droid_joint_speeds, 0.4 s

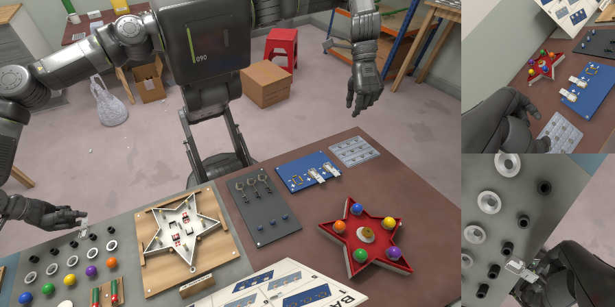R joints 54 81 -80 60 123 -80 67, 323 -547 801, 4 90 -44, -18 -43 -89, 17, tips 14 24 124, 15 70 125, 6 44 75, -10 40 66, -22 39 59. L joints 113 88 -113 126 76 -53 22, 398 328 953, 0 0 -100, -94 35 0, 17, tips 15 -24 124, 15 -70 126, 6 -43 74, -10 -40 66, -21 -39 60. Torso joints 280. Base. Camera 817 -205 1420, -65 20 -74, 37 93 -8

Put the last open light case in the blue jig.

[-0.04, 0.30, 0.01, 0.45, -0.17, 0.45, 0.16, 0.82, 0.000, 0.000, 0.000, 0.000, 0.000, 0.000, 0.000, 0.000, 0.000, 0.000, 0.000, 0.000, 0.000, 0.000, 0.000, 0.00, 0.00, 0.00, 0.00, 0.00, 0.00, 0.00, 0.82, 0.000, 0.000, 0.000, 0.000, 0.000, 0.000, 0.000, 0.000, 0.000, 0.000, 0.000, 0.000, 0.000, 0.000, 0.000, 0.000, 0.000, 0.000, 0.000]
